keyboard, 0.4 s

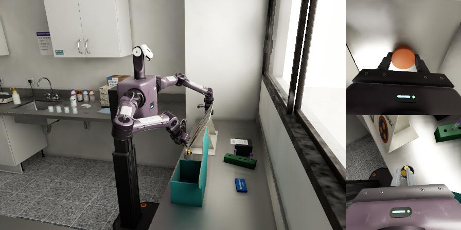R 60 692 1362, 36 80 47, 80 0 -60, 14. L 295 819 2050, 0 100 0, 29 0 96, 61. Base. Camera 837, -1 34 94, 100 3 0

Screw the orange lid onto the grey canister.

R> f31 w1 z15 L> x10
